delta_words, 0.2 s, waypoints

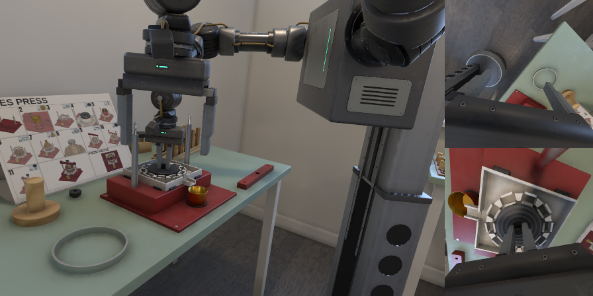R -154 317 882, 0 100 -1, -100 0 2, 15. L -74 118 430, 0 100 0, -99 0 15, 110. Base. Camera 1174, 2 27 96, 100 -9 0

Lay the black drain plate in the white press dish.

R right 1 down 2 close 15 L right 0 B500500500
